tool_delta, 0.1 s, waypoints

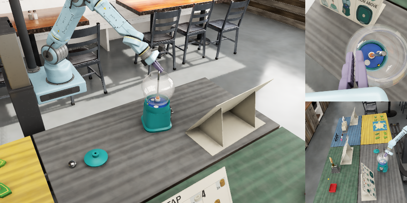R 56 579 1076, 68 71 -18, -24 -2 -97, 4. Base. Camera 879, 2 58 81, 100 -3 0

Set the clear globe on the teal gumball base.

R492499509500500500496 B500500500
